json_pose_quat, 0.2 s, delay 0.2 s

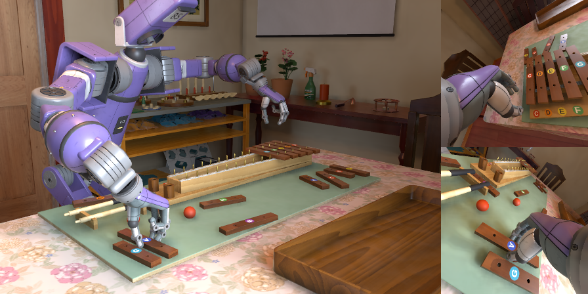R 492 -474 26, 0 0 -100, 24 97 0, 26, tips 15 25 125, 24 66 126, 6 67 126, -10 40 66. L 460 389 153, 0 0 -100, -99 -11 0, 36, tips 15 -22 124, 24 -73 125, 7 -72 125, -10 -40 66. Base. Camera 1045 -1215 448, -44 87 -23, 89 45 0
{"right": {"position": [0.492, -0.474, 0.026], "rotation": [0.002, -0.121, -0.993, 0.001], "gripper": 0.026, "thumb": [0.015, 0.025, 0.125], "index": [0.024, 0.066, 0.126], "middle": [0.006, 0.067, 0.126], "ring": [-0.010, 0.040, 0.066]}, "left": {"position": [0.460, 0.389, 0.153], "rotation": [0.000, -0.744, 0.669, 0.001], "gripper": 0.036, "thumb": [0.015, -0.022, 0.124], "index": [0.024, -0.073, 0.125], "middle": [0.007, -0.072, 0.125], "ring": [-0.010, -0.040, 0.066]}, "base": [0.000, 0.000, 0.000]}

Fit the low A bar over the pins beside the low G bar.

{"right": {"position": [0.492, -0.473, 0.047], "gripper": 0.009, "thumb": [0.016, 0.039, 0.121], "index": [0.023, 0.062, 0.124], "middle": [0.006, 0.061, 0.123], "ring": [-0.010, 0.040, 0.062]}, "left": {"position": [0.460, 0.389, 0.152], "thumb": [0.015, -0.021, 0.124]}}
